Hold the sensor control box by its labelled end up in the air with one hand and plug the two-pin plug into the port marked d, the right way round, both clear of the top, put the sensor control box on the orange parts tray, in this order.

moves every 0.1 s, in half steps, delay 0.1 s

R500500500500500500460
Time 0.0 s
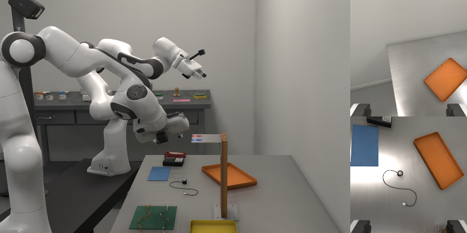C513 R492609614534575557594470484080e380516557 L532563725576559473469498405080e386540775

R502504500496498497460 L498508498495494503500
R504510501491496494460 L495520495487486508500
R510522500485492492500 L492540489475472516500
R516532501478490488500 L488560484463458526500
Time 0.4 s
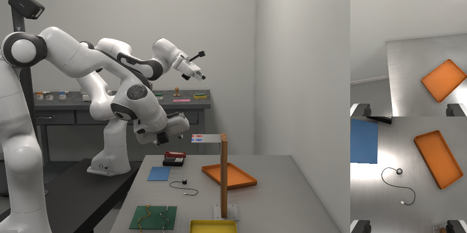C513 R493611614535577554593465490059e382517558 L531568724575562476481485403080e385538770

R522538502474488488461 L489570480458452532500
R521538505473486490500 L489572482460450532500
R524538504475486492500 L489572480462448532500
R524538502475486492500 L489572478464446535500
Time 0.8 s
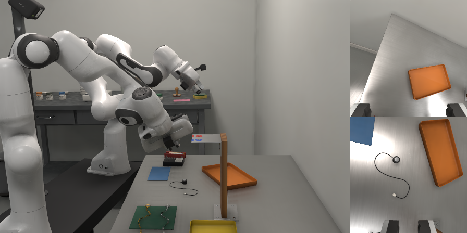C513 R498619614536584542590458507020e390518562 L529583719566573483525457413080e387530758

R523538506477484492500 L489572480468446535500
R521538505479484495500 L489570480472446536500
R520534501478484496500 L487568480476446535500
R518532501480486499500 L487568480478446535500
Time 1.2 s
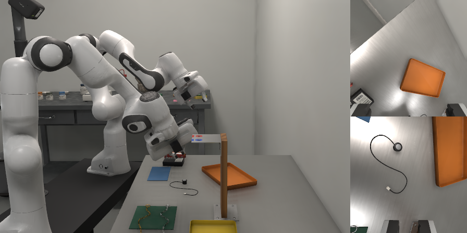C513 R503627615534589531587457526020e399521566 L526599715551586490569453445080e394523748

R516532501480486499500 L485566479480444535500
R516532503482484501500 L485566481484444536500
R512532500484484501500 L485566481490444537500
R512530498486484502500 L485564481492444537500
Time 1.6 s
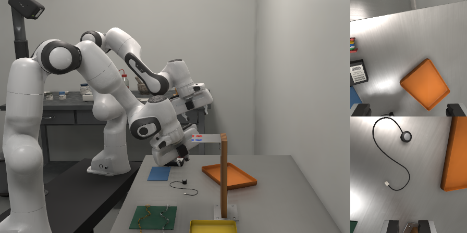C513 R507634615531593522583463542020e405524569 L523614710529596496595471487080e405518740

R510530500485484504500 L483562481496446536500
R508526499485484506500 L482560485500446536500
R507526497487484506500 L482558485504446537500
R507526495487486506500 L482556485508446536500
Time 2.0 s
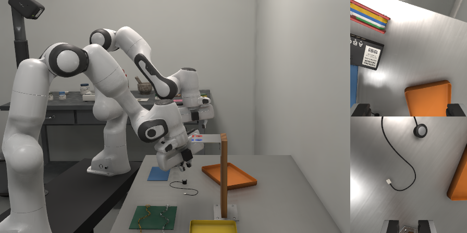C513 R509641615525596515578471556020e410527572 L519627707501600502595498530080e419516732

R503526496489486508500 L482554487512448536500
R501526496489484508500 L482552487514448537500
R503524496489484508500 L482548489518450537500
R500524498491486509500 L481546491521452536500
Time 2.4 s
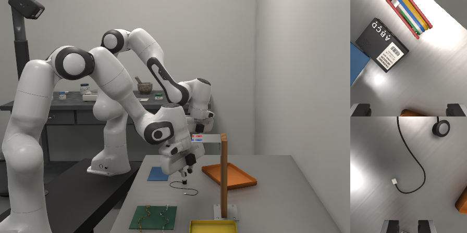C513 R509646614517598508572482567020e414529574 L515638704472596507573517566080e436518724

R501522496492486509500 L481542491524454536500
R497522495492484511500 L479540491528456537500
R499522496492484513500 L481538493532460540500
R497524495492486513500 L481536495536460540500
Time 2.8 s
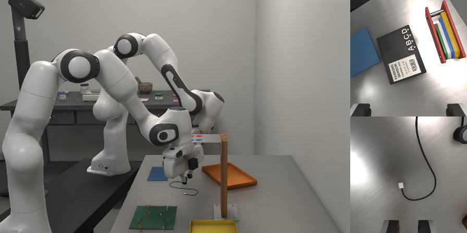C513 R509651613508600503564492576020e418532575 L510647702443581511540516590080e453524717

R499522496494486511500 L483534495536464538500
R498520498496488512500 L482530497531472533500
R500518500497492508500 L486524500521484522500
R498516500 L490518500509494509500
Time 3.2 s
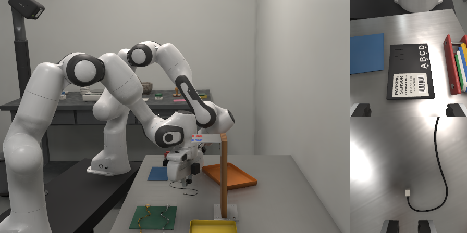C513 R509656612500600500558500582020e421535576 L507654701423563513517500598080e467533711

R498508500 L494510501
hold
L500500500
L500498500500500500500
L500500500
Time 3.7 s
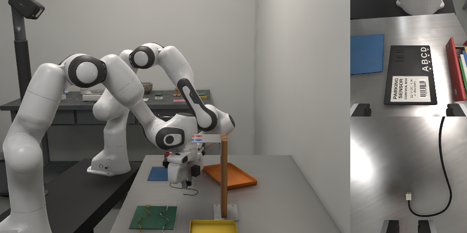C513 R509657612500600500558500582020e422536576 L506655701422562513517500599080e468534710

R500504500 L498504502
R500512500 L496510501
R500524500500498500500 L491518505
R500532502500496500500 L485528506
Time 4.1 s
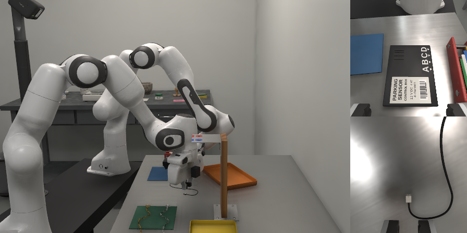C513 R509660612500600500557500582020e423537577 L505657702422562513517500599080e468534710

R498532502 L483530505
R498528500 L483526503
R500518498 L488520502
R500512500 L492514501
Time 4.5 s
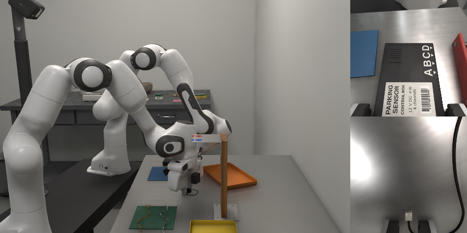C513 R508666612500600500556500583020e426540578 L502663703422561513517500599080e470536709

L496506501
hold
hold
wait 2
R498500502500500500480 L500502500500500500460
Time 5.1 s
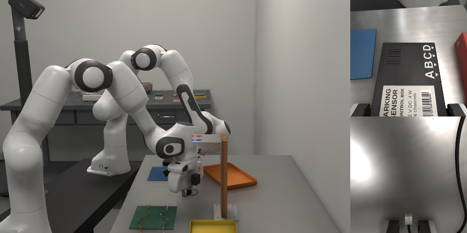C513 R508666612500600500556500583020e426540578 L501664703422562513517500599080e470536709

L500502500500500500460
L500500500500500500460
hold
L500500500500500500460
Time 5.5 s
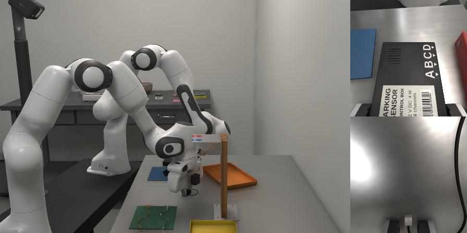C513 R508666613500600500556500583006e426540578 L501664703422562513517500599070e470536709

L500500500500500500490
L500500500500500500490
L500500500500500500490
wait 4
R500488500 L503482496
R498476500500498500500 L507464493501498496500
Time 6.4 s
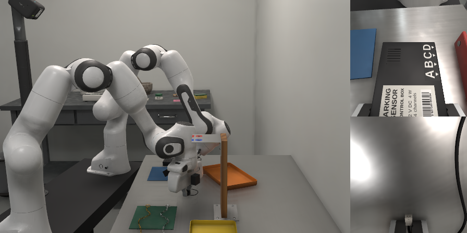C513 R508665613500600500556500583006e425539578 L501663703422561513517500599070e469535710

R494466499503482494500 L517450484503488480500
R490466500504462488500 L524448476506478462500
R490468500505442483500 L529450468505472456500
R491472503503428480500 L534458465503470456500
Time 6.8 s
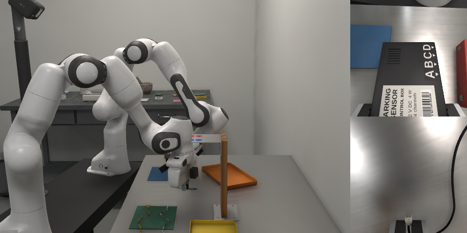C513 R506658613508600503531494595006e421534574 L506652698437578506502494600070e456526714

R494476501502424478500 L539464460500466460500
R493476505498424475500 L540466456496466461500
R493480507494424475500 L542470452494464465500
R494482509492424474500 L543472450493464470500
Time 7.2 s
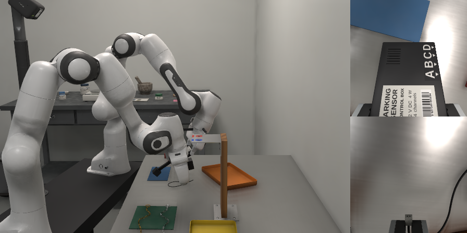C513 R505653614522597510471496596006e417530569 L515645688463592491474499596070e445521718

R496482510490424474500 L543474446490462474500
R500484512486424475500 L543478446488462476500
R501486516484424475500 L543482444487462478500
R505486517482426475500 L542484442485462481500
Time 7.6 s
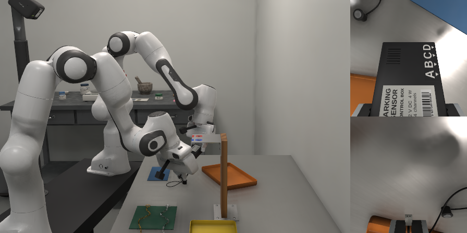C513 R504649616532593516423516562006e416529566 L524640677485596476448513584070e442520718

R507488519480426474500 L540486442482462487500
R513490522476426474500 L542488444481462491500
R517490523474426473500 L540488444479464495500
R518490527474426473500 L537486445478466496500
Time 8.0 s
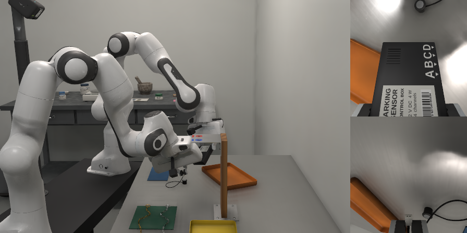C513 R507646621540589520408540506006e418530566 L533636664501592461427528563070e444521715

R522492528472428475500 L534488451480470501500
R526494528470428475500 L529488458479472503500
R527494531467428476500 L524488467481478503500
R529492533467428476500 L519488473485484504500
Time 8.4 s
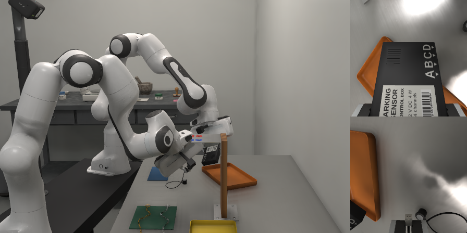C513 R512645628544587523431550447006e422533566 L539634655510585449416535541070e447522712

R533494536465424476500 L515490480489488504500
R535496536463426476500 L508492487493492505500
R540494539474450484500
R544494542489476492500
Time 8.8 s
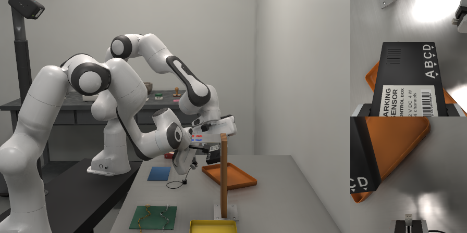C513 R520644636546586524476538411006e429539564 L542632652511583445412534534070e448523711

R535496534498492498500 L500500500
R522498524
R510498512
hold
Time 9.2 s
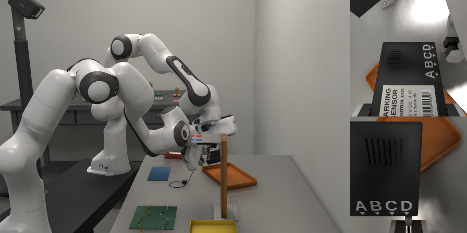C513 R526643641545585525479538410006e433543565 L542632652511583445412534534070e448523711

hold
hold
R504498499500498502500
R507498497499498504500
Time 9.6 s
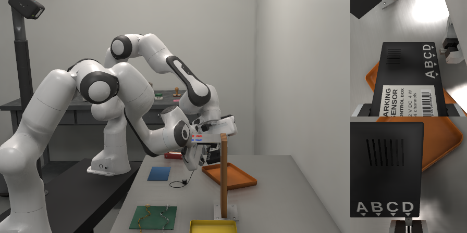C513 R526643641545585526480538410006e433543564 L542632652511583445412534534070e448523711

R509498495501498504500
R506496499
R507498497
R509498495498498498500
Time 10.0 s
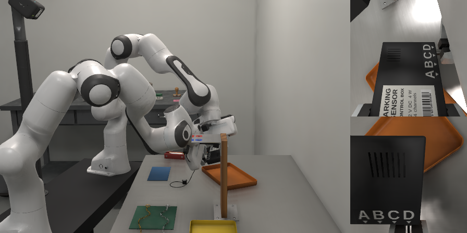C513 R527642641543586527480538410006e435544562 L542632652511583445412534534070e448523711

R511498492 L500500500500500500500
R514496490498498498500
R516496490
R518496489498500500500
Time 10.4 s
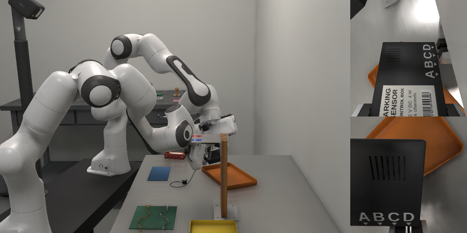C513 R529642640544586527483537409006e435544561 L543631652513582445412535532070e448523711

R518496487498498498500
R519494485
R519494485498500498500
R521494485 L490506500501508504500
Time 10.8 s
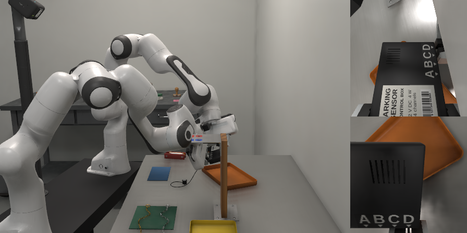C513 R531641639544586527485536408006e436545561 L543631652515582445412536530070e448523711

hold
hold
hold
R505500493502504502500
R499502496504504503500
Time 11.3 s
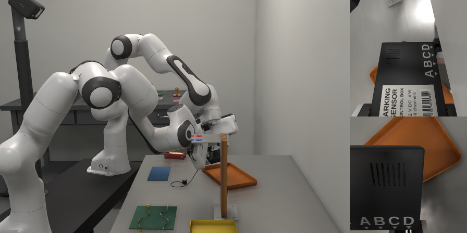C513 R531641639544586526485536408006e436545561 L543631652514582444411535529070e448523711

R494502501504506503500
R491502503504506503500
R491500505504504503500
R493500505
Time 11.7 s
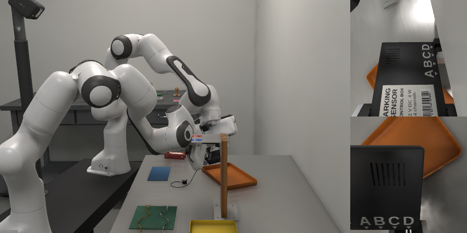C513 R529642640544586526482537409006e435544562 L542632652511583445412534533070e448523711

hold
R495500503
hold
hold
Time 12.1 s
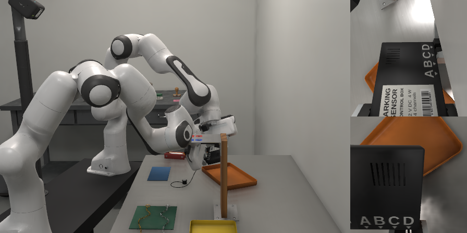C513 R529642640544586527481538409006e435544562 L542632652510583445412533534070e448523711

hold
R500500500500500500516
hold
hold
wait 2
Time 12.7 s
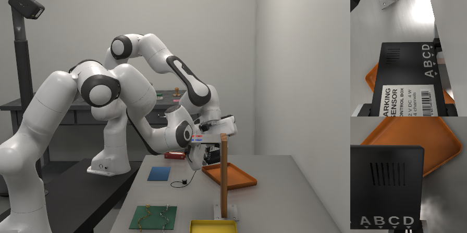C513 R529642640544586527481538409022e435544562 L542632652511583445412534534070e448523711

hold
hold
hold
R500500500500500500478
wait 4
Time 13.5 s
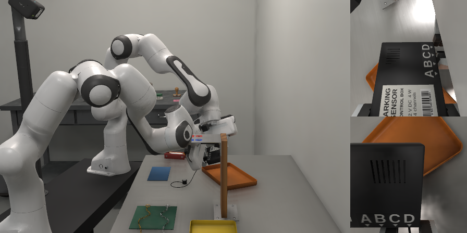C513 R529642640544586527481538409016e435544562 L542632652511583445412534534070e448523711

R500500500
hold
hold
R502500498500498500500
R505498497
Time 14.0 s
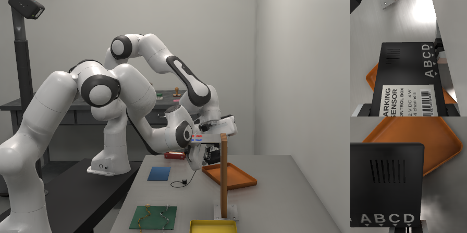C513 R529642640544586527482538409006e435544562 L542632652511583445412534533070e448523711

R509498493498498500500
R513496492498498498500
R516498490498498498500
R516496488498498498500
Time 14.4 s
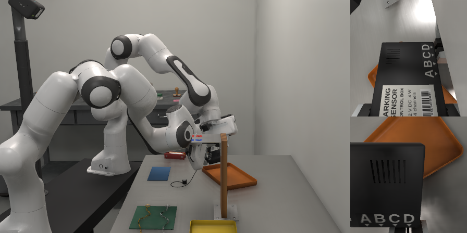C513 R530642640544586527484537408006e436545561 L543632652513582445412535531070e448523711

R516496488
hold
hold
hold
